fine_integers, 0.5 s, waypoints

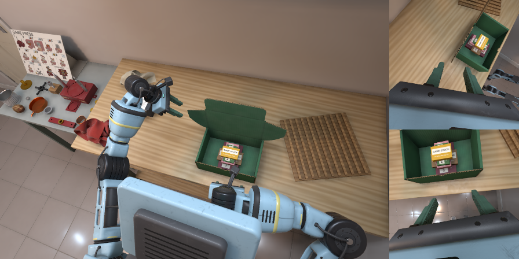R 456 -52 162, 44 5 -90, 9 -100 0, 79. L 693 209 244, 18 -52 -83, -94 -33 0, 46. Base. Camera 250 -121 1034, 41 27 -87, 29 -94 -15
45615,-5229,16163,-30308,-1391,-7092,7860,69348,20940,24370,22226,-15781,6696,4586,0,0,0

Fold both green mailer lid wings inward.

53449,-12885,18993,-28426,-6935,-7235,6247,69689,20559,23706,22226,-15785,6693,4586,11,0,0
